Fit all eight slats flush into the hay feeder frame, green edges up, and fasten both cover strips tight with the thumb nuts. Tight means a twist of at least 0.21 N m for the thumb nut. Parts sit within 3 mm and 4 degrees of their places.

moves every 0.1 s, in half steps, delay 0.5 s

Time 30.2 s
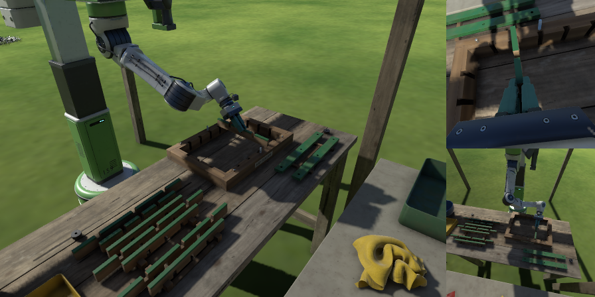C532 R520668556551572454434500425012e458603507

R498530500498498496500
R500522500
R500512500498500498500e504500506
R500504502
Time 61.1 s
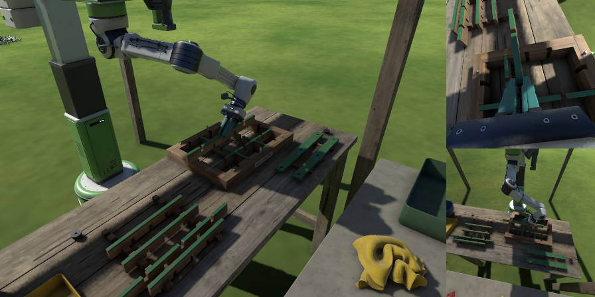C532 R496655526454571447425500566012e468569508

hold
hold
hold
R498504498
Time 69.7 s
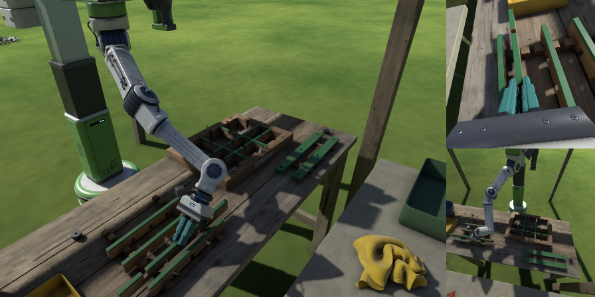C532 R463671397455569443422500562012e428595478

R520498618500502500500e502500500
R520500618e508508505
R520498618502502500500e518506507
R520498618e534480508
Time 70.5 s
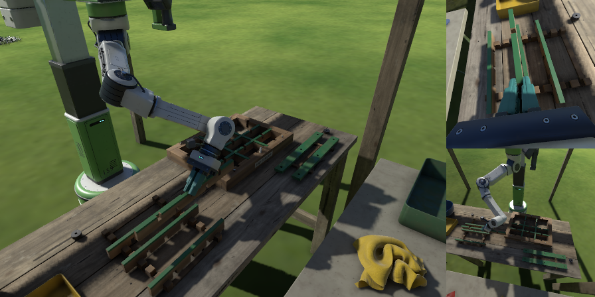C532 R470655436455570444422501563012e417581469

R520500618502502500500e568474535
R520500618e569474541
R520498618e571482547
R520498618500502500500e575476555
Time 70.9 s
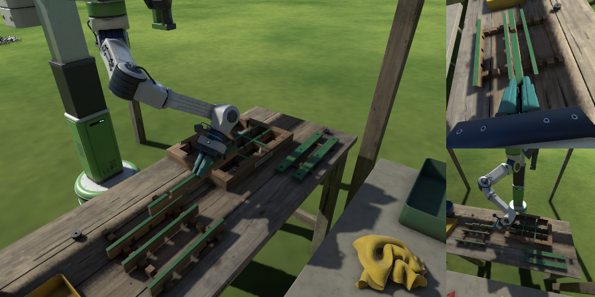C532 R474655457455570445423501563012e426575472

R520500616e572490559
R520500616e564500558
R520498616e568492569
R520498616502502500500e561492570
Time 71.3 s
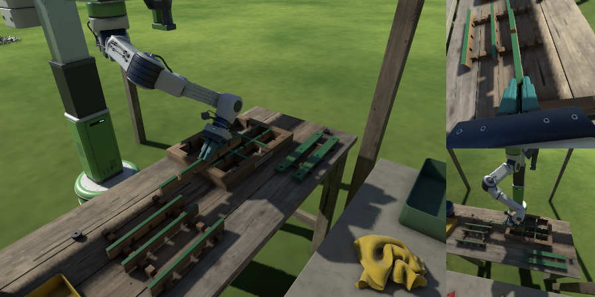C532 R478655481455571446423500564012e440569478

R520498616e554506568
R521500614e551512574
R518502615e554498586
R521500614500500498500e550492590
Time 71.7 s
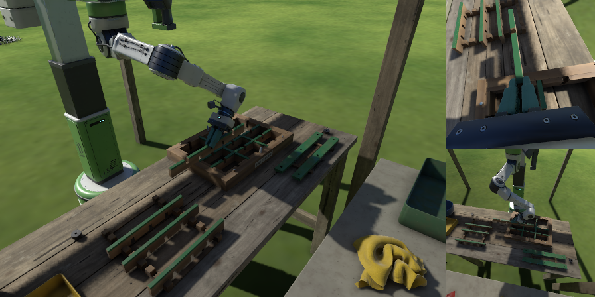C532 R483655505454570446424500565012e454567490

R519514611e542514589
R519522602502502498500e533532580
R510538565e520540557
R504544524e506536526
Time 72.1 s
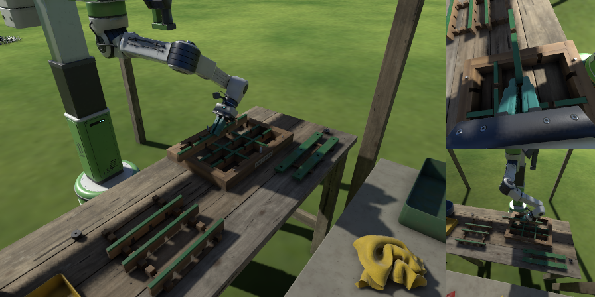C532 R487655529453571447425500566012e466568505

R500530502500500500500e499522508
R500512498e498508500
hold
hold
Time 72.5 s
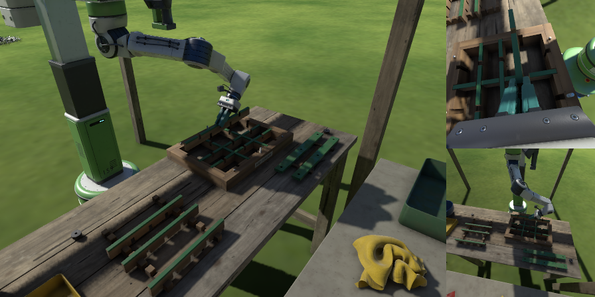C532 R491658552454571447425500566012e476570524

hold
R498504500
R498510500
R500514500
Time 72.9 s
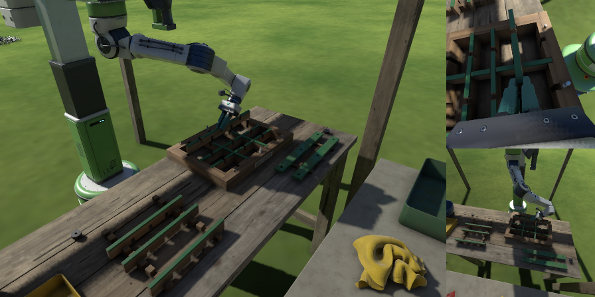C532 R492664555454571448425500566012e477575527

R500512500
R498510498
R496506496
R498510498
R500514500
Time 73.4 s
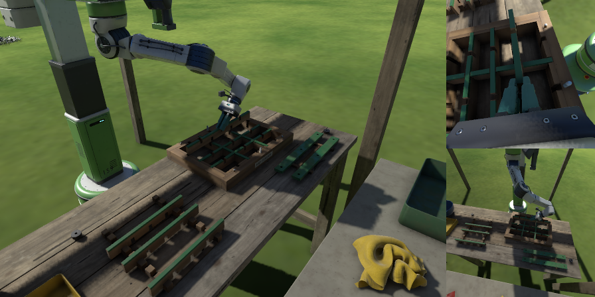C532 R491666555454571447425500566012e477576528

R500524500
R500530502498500502500
R500534502496500504500e501524522
R500530500e503520522
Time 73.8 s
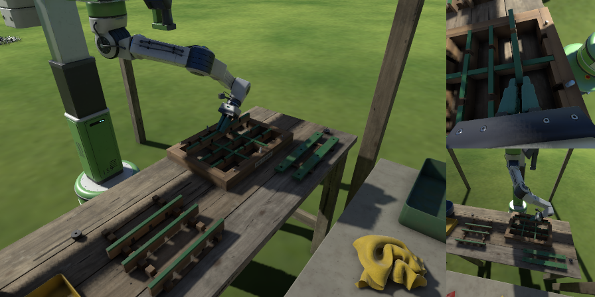C532 R491668554454571447425500566012e476577528

R502520500
R500512500
hold
hold
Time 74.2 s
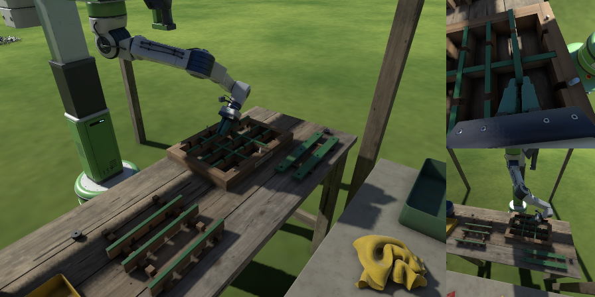C532 R491672555453571447425500566012e476581529

R498504500500500500512
hold
hold
hold
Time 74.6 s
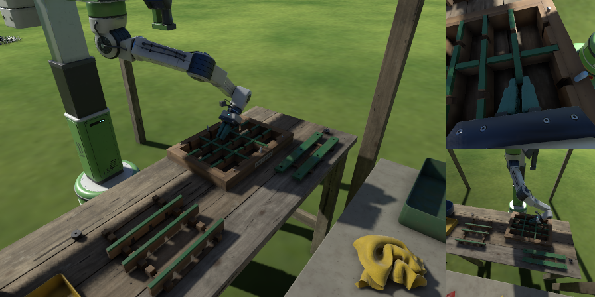C532 R492677555452569446425500566012e476584532

hold
R500498500
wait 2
R500464498
R497430492
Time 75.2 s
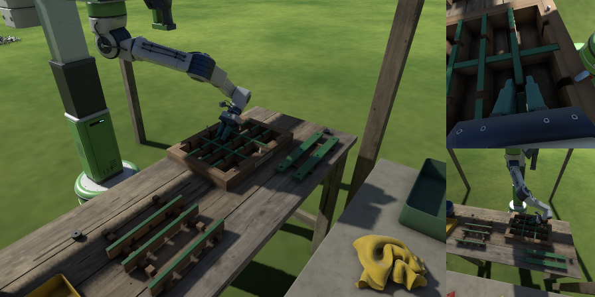C532 R491678555452569446425500566024e476585532

R486418467e495434448
R470428438498498502500e485434431
R460450413e471446416
R454474401e462462411
R453490395e459472419
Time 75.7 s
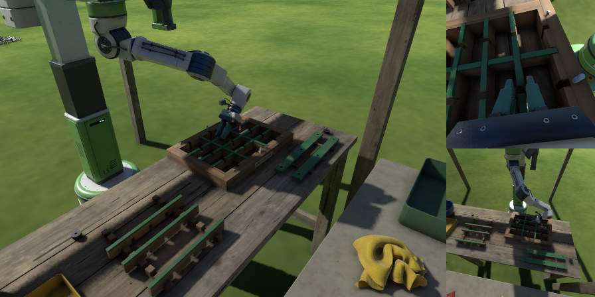C532 R491673554452569446425500566024e476583532

R453496395498500502500e455472423
R453498395
R451500395498498502500
R453498393e444478432
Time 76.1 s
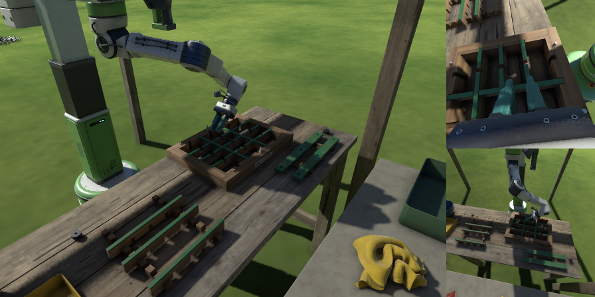C532 R484660538453569445425500566024e471569513

R453500395e442474438
R453500395e440474442
R451500397498498502500e441478448
R453494395e430488443
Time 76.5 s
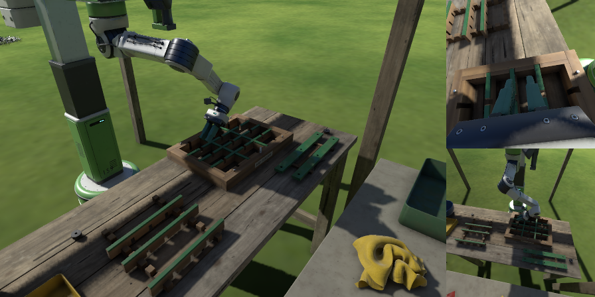C532 R475659518452568444424500565024e464565501

R453500395e418506440
R451502393e414502444
R451498395498498502500e411506450
R453496395e413504456
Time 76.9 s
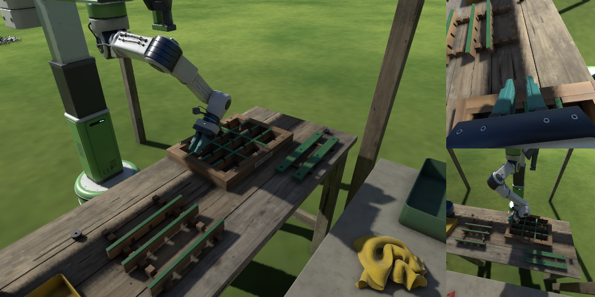C532 R465660496452568444424500565024e451560487

R453500395e406518460
R455498395498498500500e402520463
R451502397e408522472
R453498395e413518478
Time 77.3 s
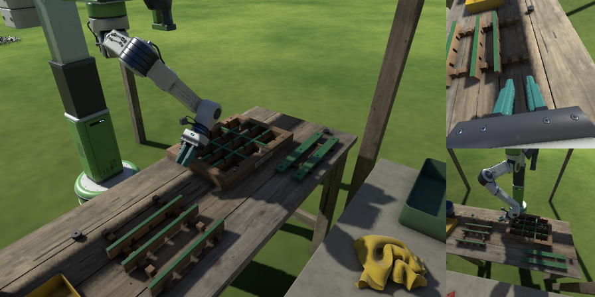C532 R454659471452567443423500564024e430559473

R453500395498498502500
R453500395
R453502395
R453510395
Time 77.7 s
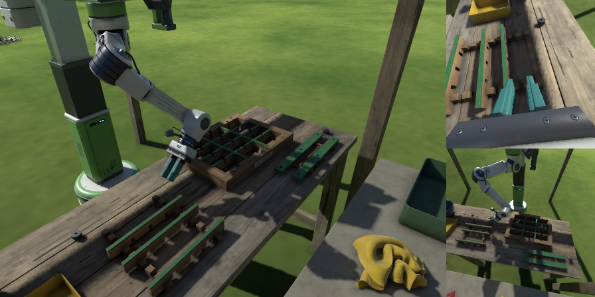C532 R445659452452566442423500564024e416562467

R456522403498498500500e402608503
R468540432e411632510
R474550462e455602515
R499532486e493544510
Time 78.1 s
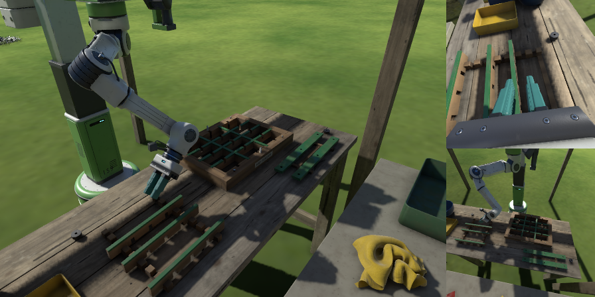C532 R435660430452565441422500563024e401564464

hold
hold
hold
hold
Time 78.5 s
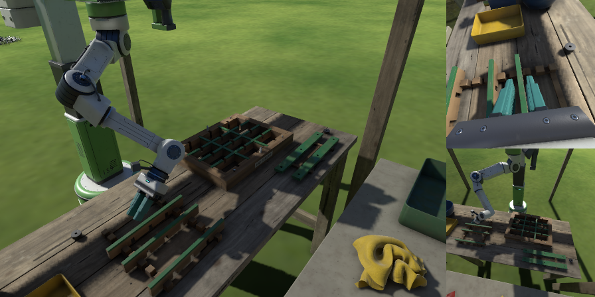C532 R427665413452565441422500563024e386579464

hold
R500520500
R500538500e501538510
R500544502e499552514
R498534502e499542512
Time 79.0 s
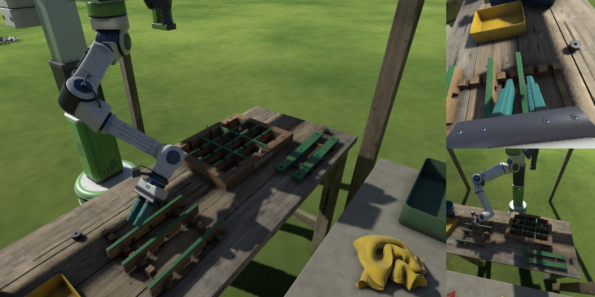C532 R427669412453564440422500562024e385585466

R500520500
hold
hold
R500498500500500500476
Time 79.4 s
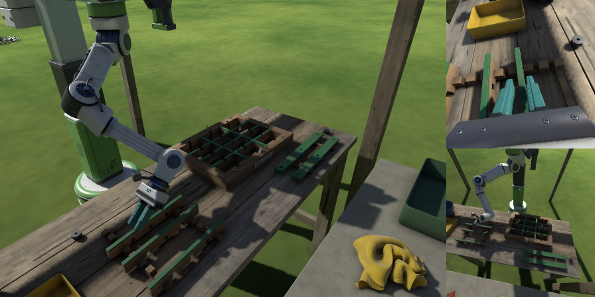C532 R427675412452564440422500562024e385591467

hold
hold
hold
hold
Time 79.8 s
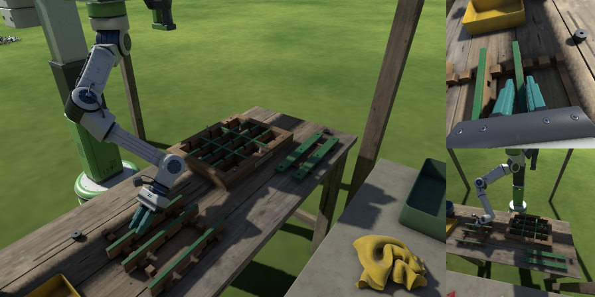C532 R427677412452564440422500562024e386594468

hold
hold
hold
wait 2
R498472502
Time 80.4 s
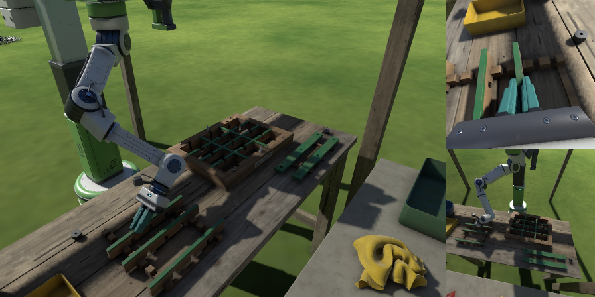C532 R427677412452564440422500562012e386594468

R500440504500498500500
R507412509500488500500
R519408523502478500500
R535424546502470500500e473442490
R550450569500464500500e488458493
R559476584500462500500e500478496
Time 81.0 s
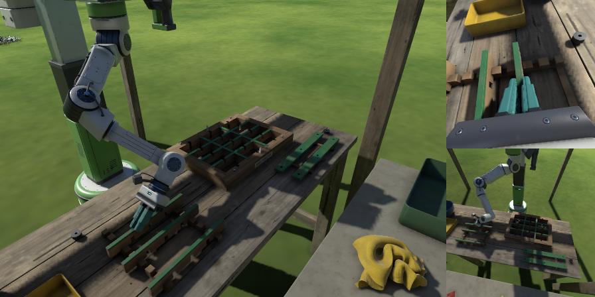C532 R427671412453564440421501562011e383590467

R560490590500462500500e510488497
R562498590502462500500e520496497
R562500590502460500500
R562500592502460500500
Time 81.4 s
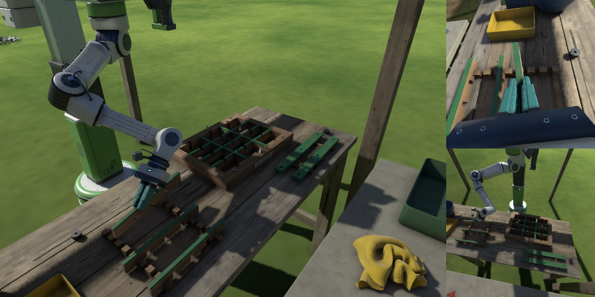C532 R432657419464565433412500548011e378581465

R562500592502462500500
R564500592502462500500
R564500592502462500500
R562500594502462500500
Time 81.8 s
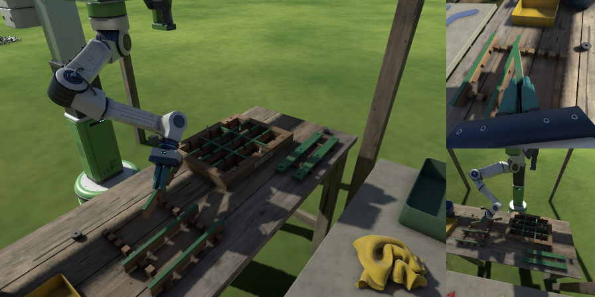C532 R445655438484565426402500521011e380578465

R562500594500462500500
R562500596500460500500
R562500596502460500500e564502508
R562498596502462500500e565502510
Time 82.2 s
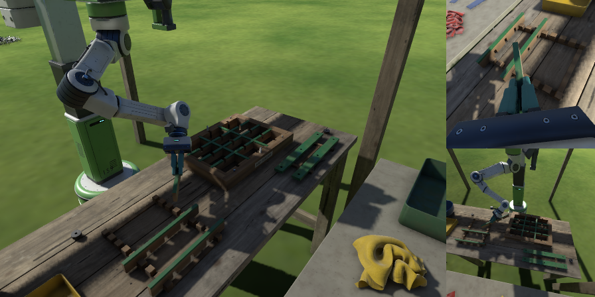C532 R460655459508566425401500490011e389579464

R562500594502462500500e567504514
R560502596502460500500
R560504596502460500500
R558512594502462500500
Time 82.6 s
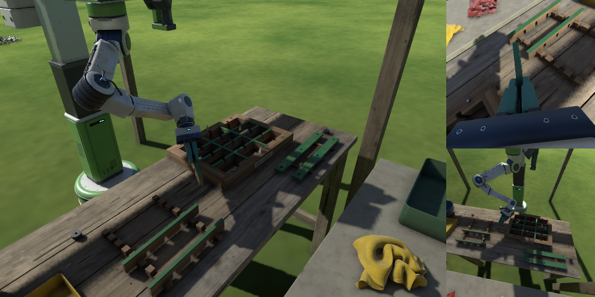C532 R471655477526566429406500466011e398581465

R552524586502464500500
R532538554500476500500e527536520
R511544521500490500500e493552512
R500530502e482540505
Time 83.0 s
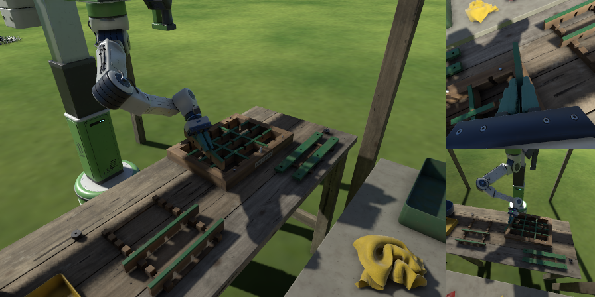C532 R486655499546567442422500438011e416582469

hold
R500500500
hold
hold
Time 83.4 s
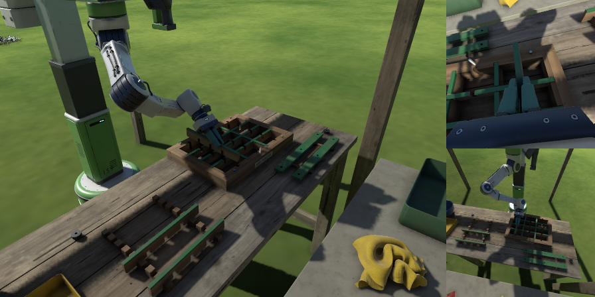C532 R493661511555567451433500425011e423586473

R498506500
R498512500
R500514500
R500514500
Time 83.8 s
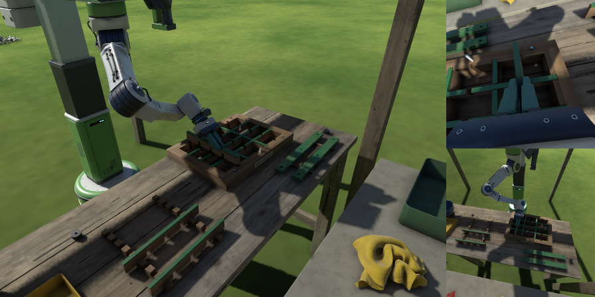C532 R493664511556567451434500425011e421591473

R502510498e494512502
R502506496e486518501
R502508496e482524503
R500514500e484526505
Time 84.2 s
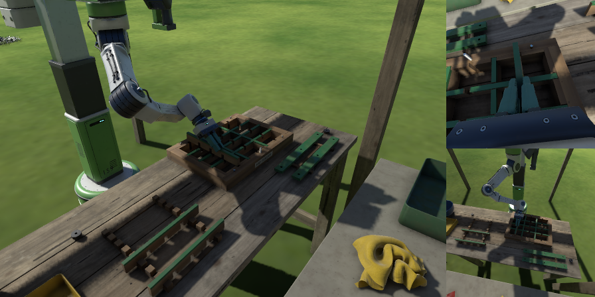C532 R493666511555567451433500425011e421592474

R500522502498500498500e491526507
R498528502496500496500
R498530502496500496500
R498528502
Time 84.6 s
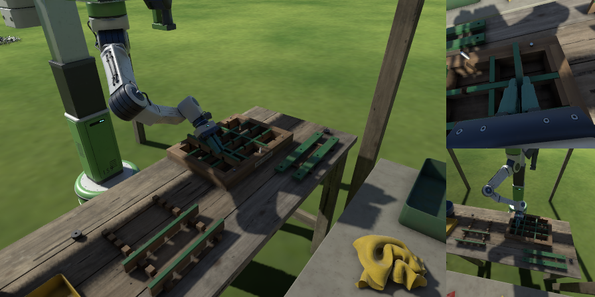C532 R493668511555567451434500425011e420595474

R498520500498500498500e493520508
R498512502e488522505
Re490514503
R500504500
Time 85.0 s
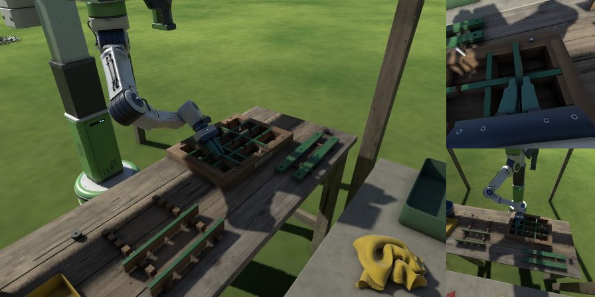C532 R493674511557565450433500425012e418601476

hold
hold
R500504500500500500513
hold
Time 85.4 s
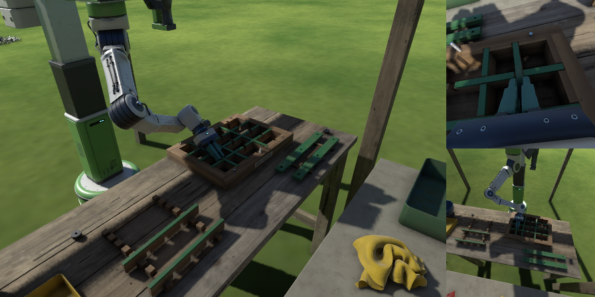C532 R493676511558564449434500425012e416605477

hold
hold
hold
hold
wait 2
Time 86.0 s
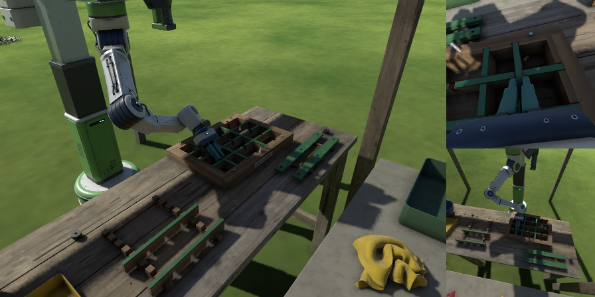C532 R493676511557564449434500425014e416605477

R498464498500504500500
R495432492500510500500
R482418463500522500500
R470428432500532500500
R460450407500538500500
R455474395498540500500
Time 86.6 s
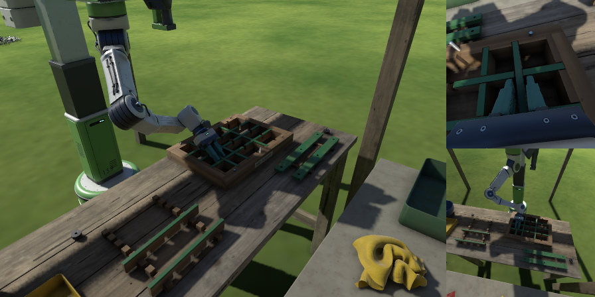C532 R493676511557564449433500425024e416604477

R451490391498540500500
R451496391500540500500
R451498391500540500500
R451500391500540500500
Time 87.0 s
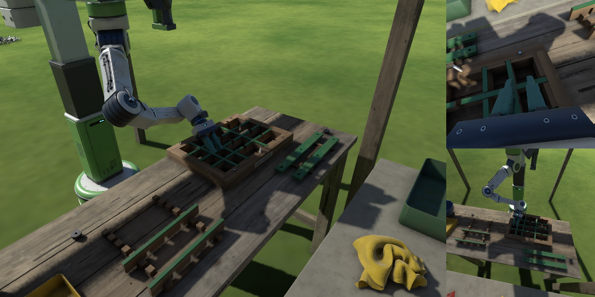C532 R490662504550564442424501435024e412600474

R451500393500540500500
R451498393500538500500
R451498395498538500500
R449500394498538502500
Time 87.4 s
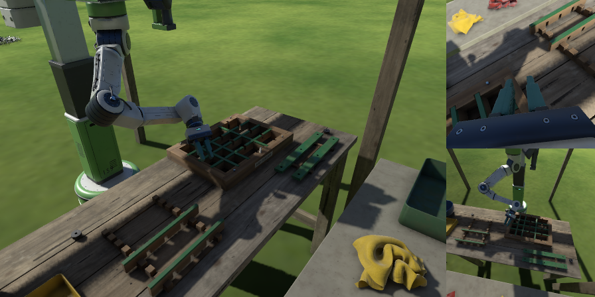C532 R480659482531564430409501460024e400598470

R451500395500540500500
R451498395500540500500
R451498397500538500500
R451498399500538500500e504492496
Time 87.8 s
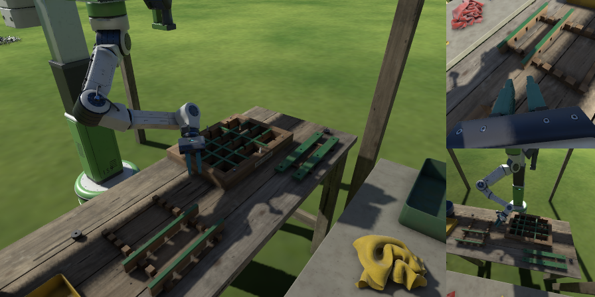C532 R470659459510564424401501487024e390597469

R451500399500538500500
R453502399498538500500
R452512401498538500500
R456524407500538500500
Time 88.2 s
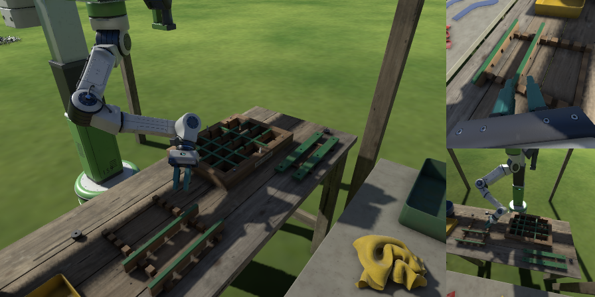C532 R459659436488564424401500516024e386596469

R470540436500530500500
R484548467500520500500
R495534490
R498514498
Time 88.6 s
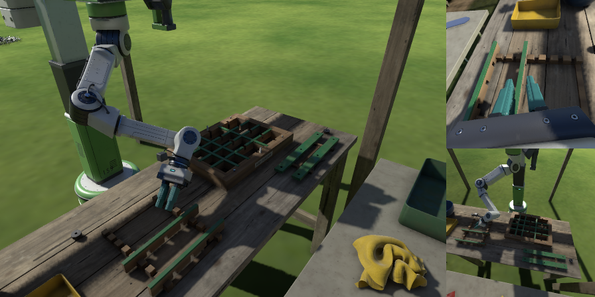C532 R449659415468564430409500542024e388596469

R500500502498500500500
R500500502
hold
R502510500
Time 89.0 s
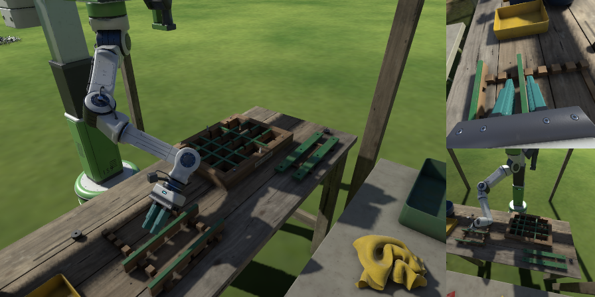C532 R442667400453564439421500561024e397600471

R502528500
R500538500
R500538500e515512509
R500526500
